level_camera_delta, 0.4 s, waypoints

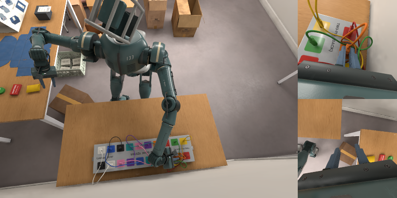R -565 784 428, -19 92 -34, -87 -31 -37, 42. L 215 978 38, 71 70 9, 12 0 -99, 11. Base. Camera 1045, 4 91 41, 100 -4 0

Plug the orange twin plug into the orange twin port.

R501500497500500500500 L500498500501501502489 B500500500
